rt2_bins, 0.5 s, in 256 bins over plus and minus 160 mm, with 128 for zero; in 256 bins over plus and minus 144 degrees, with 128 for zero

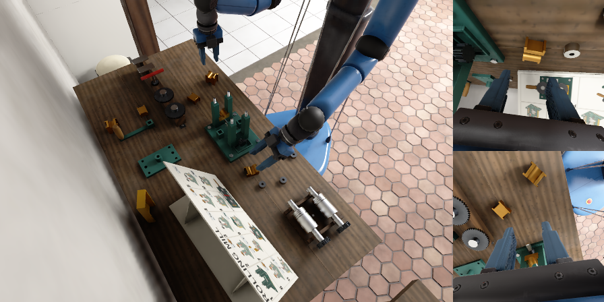R 438 -216 190, 2 0 -100, -94 35 -2, 41. L 566 178 78, 64 -30 -71, 42 91 0, 55. Base. Camera 948 460 880, -35 -40 -85, -74 67 -1

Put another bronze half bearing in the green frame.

0 128 128 128 128 128 128 145 130 128 117 128 128 128 106 128 128 128
